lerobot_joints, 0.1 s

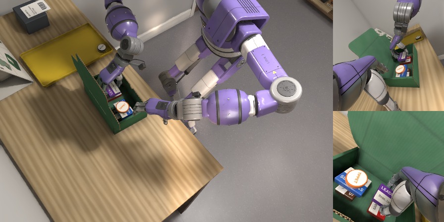R joints 100 15 -93 101 35 -80 84, 505 70 65, 0 0 -100, 99 15 -1, 44, tips 15 16 124, 22 75 126, 4 75 125, -13 75 121. L joints 43 94 -30 119 115 -34 -40, 430 291 153, 11 -13 -99, -65 74 -17, 96, tips 15 13 123, 21 -102 125, 4 -107 125, -13 -107 122. Torso joints 407. Base. Camera 758 766 1201, -32 -39 -87, -88 45 13
{"right_j1.pos": 100.2, "right_j2.pos": 14.9, "right_j3.pos": -93.4, "right_j4.pos": 101.0, "right_j5.pos": 34.8, "right_j6.pos": -79.8, "right_j7.pos": 83.6, "right_grip.pos": 46, "right_thumb_x.pos": 15.4, "right_thumb_y.pos": 15.7, "right_thumb_z.pos": 124.4, "right_index_x.pos": 21.6, "right_index_y.pos": 75.2, "right_index_z.pos": 125.6, "right_middle_x.pos": 3.9, "right_middle_y.pos": 74.9, "right_middle_z.pos": 125.4, "right_ring_x.pos": -13.0, "right_ring_y.pos": 74.8, "right_ring_z.pos": 121.4, "left_j1.pos": 43.5, "left_j2.pos": 94.5, "left_j3.pos": -30.3, "left_j4.pos": 118.6, "left_j5.pos": 115.4, "left_j6.pos": -33.6, "left_j7.pos": -39.6, "left_grip.pos": 100, "left_thumb_x.pos": 14.8, "left_thumb_y.pos": 12.7, "left_thumb_z.pos": 122.8, "left_index_x.pos": 20.7, "left_index_y.pos": -101.6, "left_index_z.pos": 125.5, "left_middle_x.pos": 3.8, "left_middle_y.pos": -106.7, "left_middle_z.pos": 125.0, "left_ring_x.pos": -12.5, "left_ring_y.pos": -107.2, "left_ring_z.pos": 121.7, "t1.pos": 406.6, "forward.pos": 0.0, "left.pos": 0.0, "turn_left.pos": 0.0}

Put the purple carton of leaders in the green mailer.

{"right_j1.pos": 98.2, "right_j2.pos": 14.7, "right_j3.pos": -94.9, "right_j4.pos": 99.3, "right_j5.pos": 32.2, "right_j6.pos": -77.5, "right_j7.pos": 84.4, "right_grip.pos": 31, "right_thumb_x.pos": 15.4, "right_thumb_y.pos": 29.7, "right_thumb_z.pos": 122.4, "right_index_x.pos": 20.6, "right_index_y.pos": 67.2, "right_index_z.pos": 124.6, "right_middle_x.pos": 3.9, "right_middle_y.pos": 69.9, "right_middle_z.pos": 124.4, "right_ring_x.pos": -13.1, "right_ring_y.pos": 73.3, "right_ring_z.pos": 121.2, "left_j1.pos": 43.5, "left_j2.pos": 94.5, "left_j3.pos": -30.3, "left_j4.pos": 118.6, "left_j5.pos": 115.6, "left_j6.pos": -33.5, "left_j7.pos": -39.8, "left_grip.pos": 100, "left_thumb_x.pos": 14.9, "left_thumb_y.pos": 12.7, "left_thumb_z.pos": 122.8, "left_index_x.pos": 20.9, "left_index_y.pos": -105.3, "left_index_z.pos": 124.2, "left_middle_x.pos": 3.8, "left_middle_y.pos": -105.8, "left_middle_z.pos": 124.7, "left_ring_x.pos": -12.4, "left_ring_y.pos": -106.7, "left_ring_z.pos": 121.7, "t1.pos": 406.5, "forward.pos": -0.1, "left.pos": 0.1, "turn_left.pos": 0.0}
